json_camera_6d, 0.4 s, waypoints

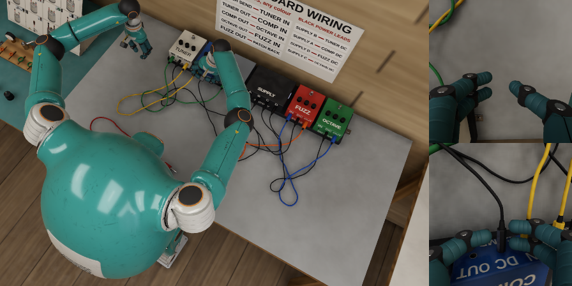R -49 -267 1455, -30 25 92, -86 -49 -15, 19, tips 0 -19 130, 12 17 131, -12 17 130. L -299 -365 1425, -5 39 92, -84 -52 18, 22, tips 0 20 145, 12 -19 147, -12 -19 147. Base. Camera 2087, 4 -40 -91
{"right": {"position": [-0.049, -0.267, 1.455], "rotation": [-0.417, 0.832, -0.366, -0.857, -0.495, -0.146], "gripper": 0.019, "thumb": [0.000, -0.019, 0.130], "index": [0.012, 0.017, 0.131], "middle": [-0.012, 0.017, 0.130]}, "left": {"position": [-0.299, -0.365, 1.425], "rotation": [-0.544, 0.760, -0.354, -0.838, -0.516, 0.180], "gripper": 0.022, "thumb": [0.000, 0.020, 0.145], "index": [0.012, -0.019, 0.147], "middle": [-0.012, -0.019, 0.147]}, "base": [0.000, 0.000, 0.000]}

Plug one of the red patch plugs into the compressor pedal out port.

{"right": {"position": [-0.049, -0.268, 1.450], "rotation": [-0.417, 0.832, -0.367, -0.857, -0.494, -0.147], "gripper": 0.020, "thumb": [0.000, -0.019, 0.130], "index": [0.012, 0.018, 0.131], "middle": [-0.012, 0.017, 0.130]}, "left": {"position": [-0.299, -0.365, 1.425], "rotation": [-0.544, 0.760, -0.354, -0.838, -0.516, 0.180], "gripper": 0.022, "thumb": [0.000, 0.021, 0.146], "index": [0.012, -0.019, 0.147], "middle": [-0.012, -0.019, 0.147]}, "base": [0.000, 0.000, 0.000]}
